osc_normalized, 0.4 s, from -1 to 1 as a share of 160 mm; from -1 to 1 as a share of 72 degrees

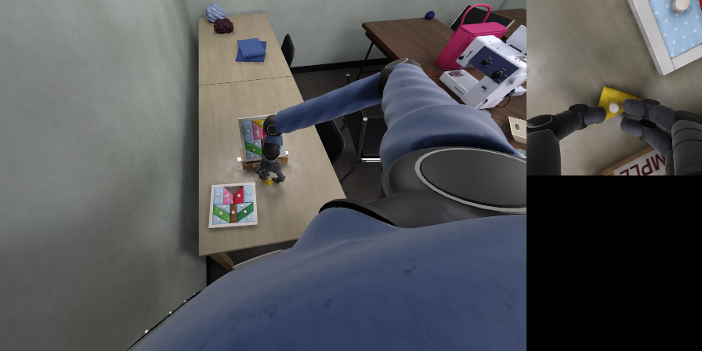R 575 -349 12, -1 0 -100, 84 55 -1, 20, tips 0 -22 159, 15 20 160, -15 20 160. Base. Head -30 58. Camera 116 -43 928, 46 -26 -85, -50 -87 0

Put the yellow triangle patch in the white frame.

[0.000, 0.000, 0.000, 0.000, 0.000, 0.000, 0.93, 0.000, 0.032, -0.001, 0.000, -0.041, -0.001, 0.000, -0.033, 0.000, 0.000, 0.000, 0.000, 0.000, 0.000]
